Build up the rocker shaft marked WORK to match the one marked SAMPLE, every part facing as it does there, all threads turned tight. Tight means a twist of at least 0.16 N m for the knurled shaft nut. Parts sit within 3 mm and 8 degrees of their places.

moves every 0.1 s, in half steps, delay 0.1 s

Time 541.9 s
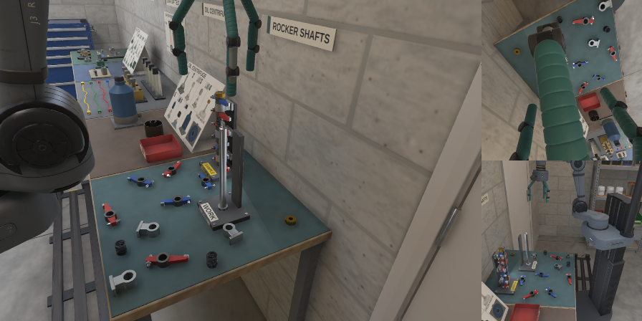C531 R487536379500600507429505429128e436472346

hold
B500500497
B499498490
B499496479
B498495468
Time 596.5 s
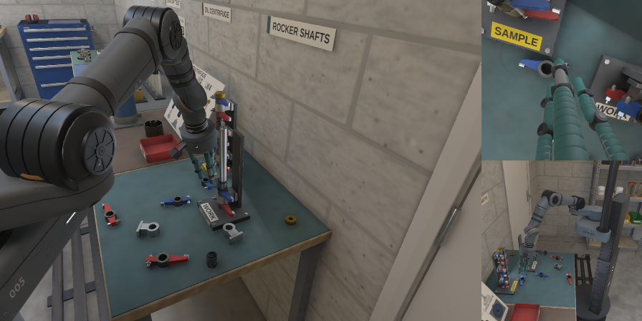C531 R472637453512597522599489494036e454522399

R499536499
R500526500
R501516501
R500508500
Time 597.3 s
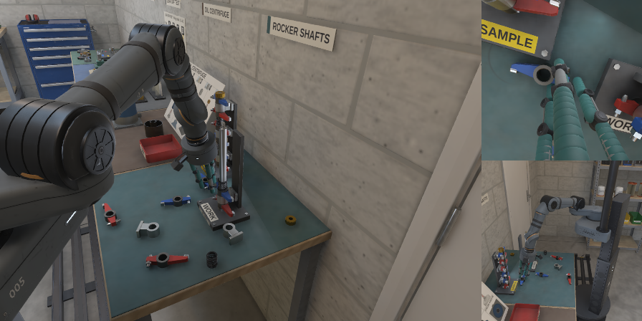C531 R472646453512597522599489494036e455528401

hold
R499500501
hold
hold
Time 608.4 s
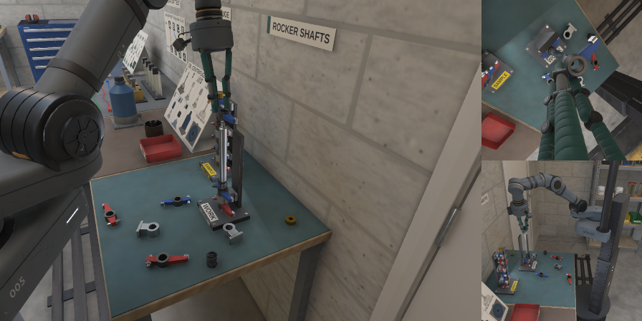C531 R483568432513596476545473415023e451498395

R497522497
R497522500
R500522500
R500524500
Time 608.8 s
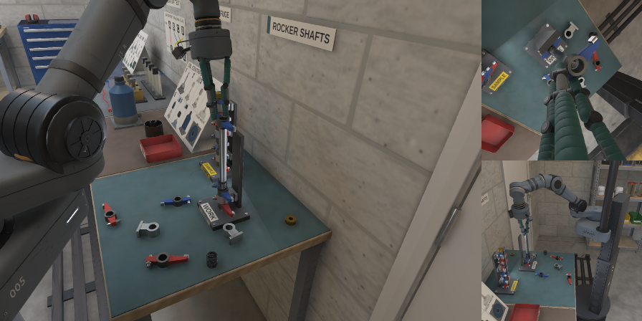C531 R482573431512596477545474415023e451498394

R500528500
R501542499
R501556499
R501572499
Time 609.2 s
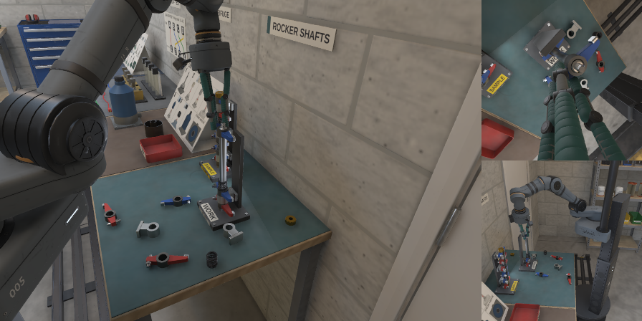C531 R482581432512596477545474415023e452500394

R501588499
R501598499
R501600499
R501588499
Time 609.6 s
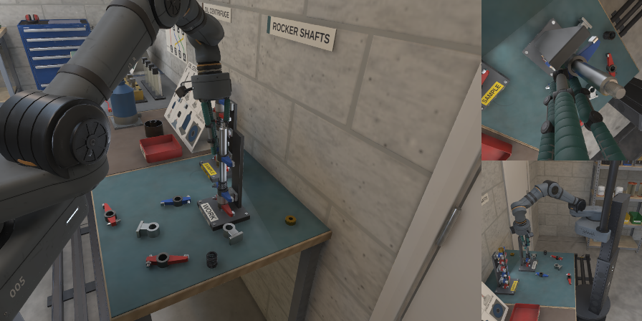C531 R482601432512596477545474415023e455506397

R500566497
R500544497
R501524499
R501512499
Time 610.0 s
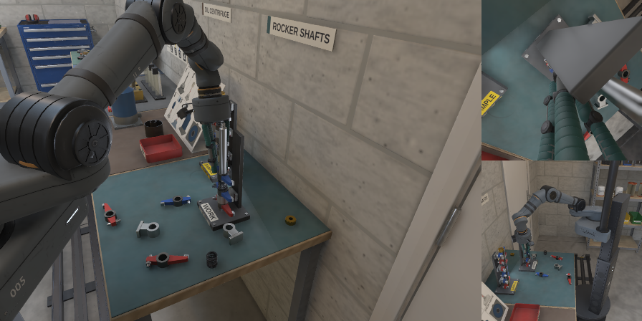C531 R482614432512597477545474415023e456513400

hold
hold
R501502499500502500510
R501502499500502500508
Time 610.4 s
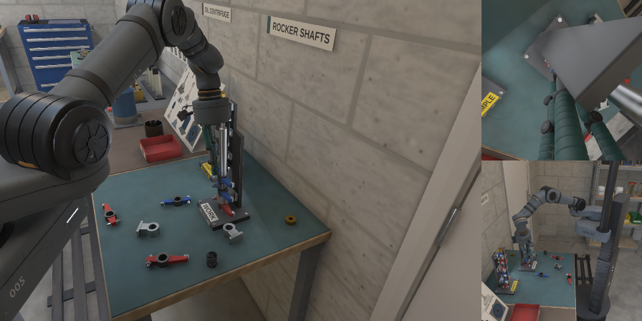C531 R482615432512597477545474415024e456515400

R501500499500500500500
hold
R499496501
R495478506
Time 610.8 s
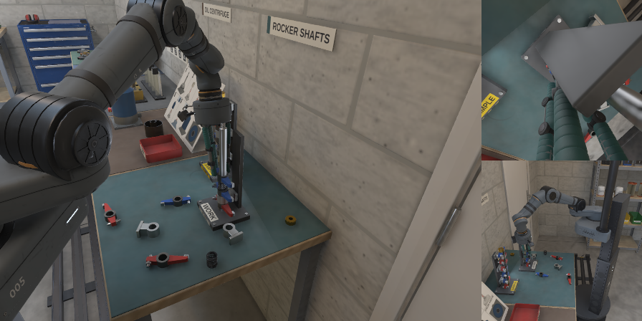C531 R482615431512597477545474414031e456515400

R491456510503494503500
R479442514515478513500
R467438510527462524500
R453450498534452528500
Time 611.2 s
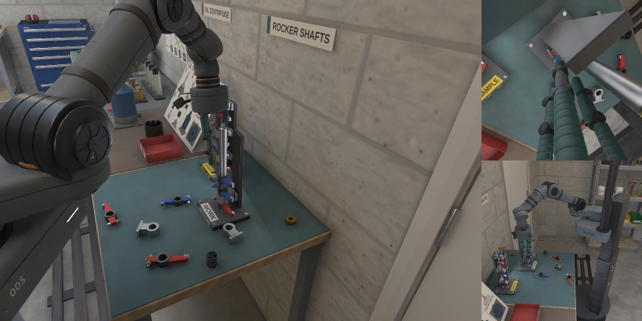C531 R479606434508599485555483418031e456508397

R443468489537448525500
R441490479538444521500
R445508472538442518500
R454522464536444511500
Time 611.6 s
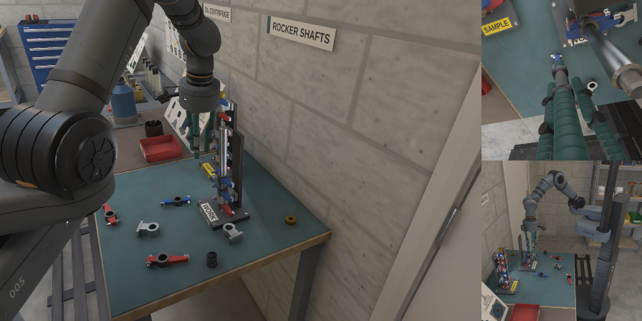C531 R467600431492599512584514447031e457495378

R464530462533444505500
R464534462530442500500e511518440
R463538461525440493500e501532445
R464542459519436485500e491528462
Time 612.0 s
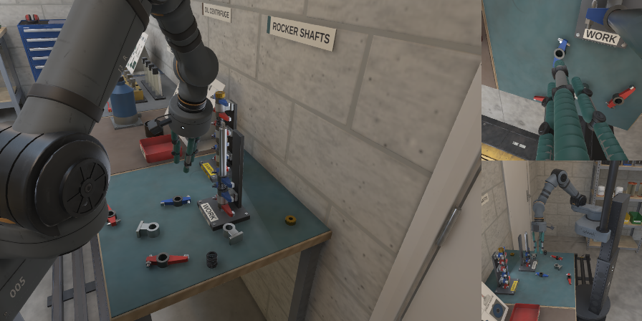C531 R458607423481594529597522491031e460494364

R464546457513436480500e485524481
R462550458503436476500
R464548457494436473500
R464548457487438472500
